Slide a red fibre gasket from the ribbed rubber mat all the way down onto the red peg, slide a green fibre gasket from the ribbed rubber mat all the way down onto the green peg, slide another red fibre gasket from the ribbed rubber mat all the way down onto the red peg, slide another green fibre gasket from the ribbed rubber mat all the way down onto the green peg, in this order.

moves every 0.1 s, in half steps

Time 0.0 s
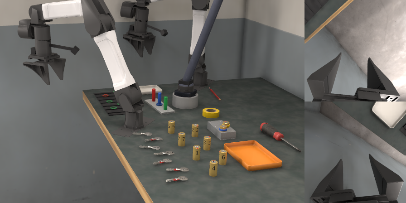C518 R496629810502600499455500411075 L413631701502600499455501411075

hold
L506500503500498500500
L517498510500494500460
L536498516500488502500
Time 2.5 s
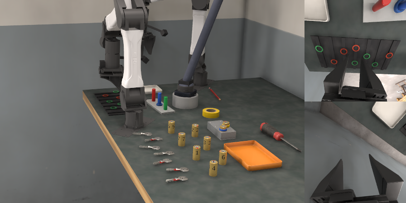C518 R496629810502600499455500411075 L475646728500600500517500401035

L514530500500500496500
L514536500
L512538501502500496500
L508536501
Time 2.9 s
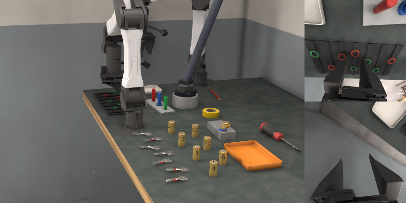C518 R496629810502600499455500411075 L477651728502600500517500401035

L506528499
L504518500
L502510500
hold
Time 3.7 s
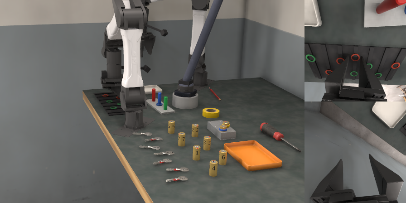C518 R496629810502600499455500411075 L477656729502600501517501401032

L502502498500500500497
hold
L504502500500500498497
hold
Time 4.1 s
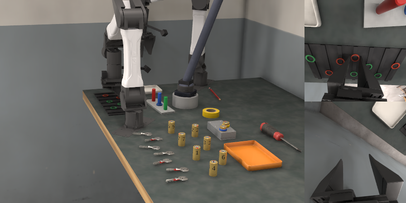C518 R496629810502600499455500411075 L477656728503600501517501401026

L504502500500500500497
L502502500
L500502498498500500497
hold
hold
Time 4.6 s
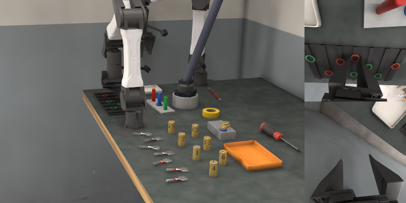C518 R496629810502600499455500411075 L477656728503600501517501401023

hold
L500488500500500500490
L502474500500500500490
L512452501502502502490
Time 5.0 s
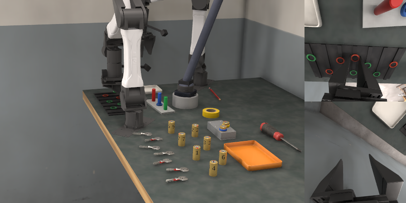C518 R496629810502600499455500411075 L478653728503600501517500401023

L520436502502500502500
L540430501
L558436497500500500500
L577454491498502500500
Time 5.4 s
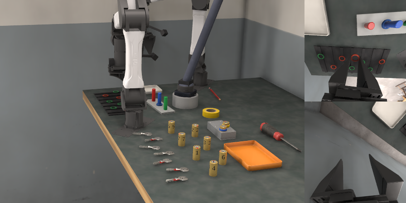C518 R496629810502600499455500411075 L486642728503600501516501401023

L589472490
L588486492
L576496495
L554504496498500502500
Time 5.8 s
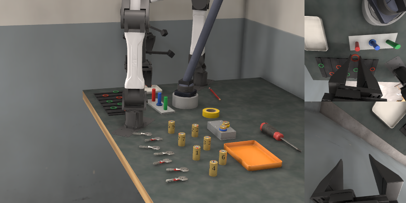C518 R496629810502600499455500411075 L500639727503600501515501401023

L538510496
L520512498
L510512499
L502508500498500500500
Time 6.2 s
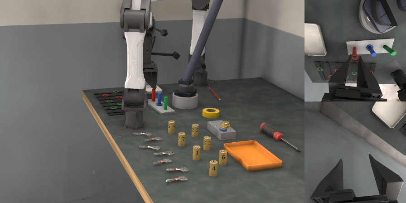C518 R496629810502600499455500411075 L505640727503600500515500401023

L500506500
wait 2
L498502502
L499504506
L500506504
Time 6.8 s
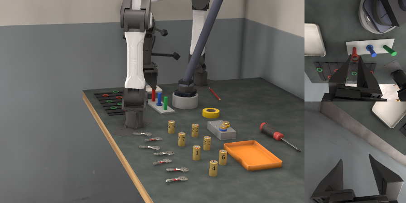C518 R496629810502600499455500411075 L505641727503600500515499401023

L500506504
L500506502500502502500
L500508498
L500512498
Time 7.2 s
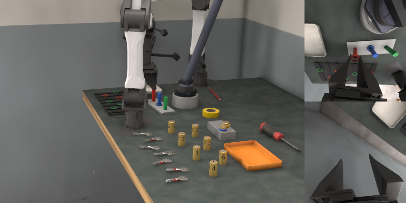C518 R496629810502600499455500411075 L505642727502600500515500401023

L500514498
L500514500
L500514500500500500500
hold
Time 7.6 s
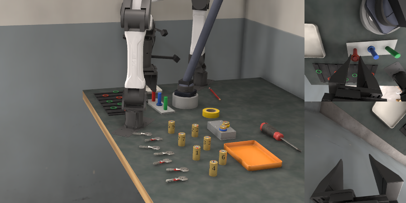C518 R496629810502600499455500411075 L505644728502600500515500401023

hold
hold
L500510498
L502516498
